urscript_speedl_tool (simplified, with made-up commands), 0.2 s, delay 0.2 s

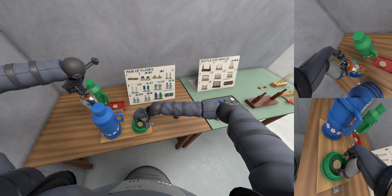R -50 628 327, 0 100 0, -93 0 36, 27, tips 15 17 124, 15 76 125, 6 44 74, -10 40 66, -21 39 60. L -346 389 371, 0 100 0, 89 0 -46, 33, tips 16 -23 124, 24 -69 125, 7 -73 126, -10 -43 56, -22 -42 51. Base. Camera 1482, 0 76 66, 100 0 0

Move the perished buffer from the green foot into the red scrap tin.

right: speedl(in_tool([-0.005, 0.001, 0.048, 0.00, 0.00, 0.00]), a=5)
right: rq_move(182)
right: set_thumb([0.000, 0.000, 0.000])
right: set_index([0.000, 0.000, 0.000])
right: set_middle([0.000, 0.000, 0.000])
right: set_ring([0.000, 0.000, 0.000])
right: set_little([0.000, 0.000, 0.000])
left: speedl(in_tool([0.000, 0.000, 0.000, 0.00, 0.00, 0.00]), a=5)
left: rq_move(207)
left: set_thumb([0.000, 0.000, 0.000])
left: set_index([0.000, 0.000, 0.000])
left: set_middle([0.000, 0.000, 0.000])
left: set_ring([0.000, 0.000, 0.000])
left: set_little([0.000, 0.000, 0.000])
set_base([0.000, 0.000, 0.00])
